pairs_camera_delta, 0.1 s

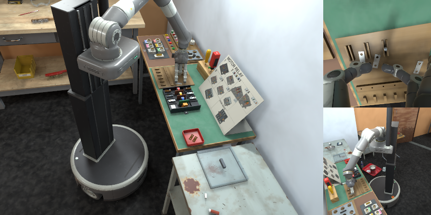R 123 -263 1736, -9 69 72, 5 72 -69, 21, tips 0 -24 158, 30 124 157, 0 21 160, -30 125 157. Base. Camera 1081, 9 -69 -72

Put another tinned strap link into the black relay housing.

position x=-2 y=+8 z=+8 rotation rx=+0.0 ry=-0.2 rz=-0.1 thumb thumb_x=+0 thumb_y=-1 thumb_z=+0 index index_x=+0 index_y=-1 index_z=+0 middle middle_x=+0 middle_y=+0 middle_z=+0 ring ring_x=+0 ring_y=+0 ring_z=+1 | base forward=+0 left=+0 turn_left=+0.0
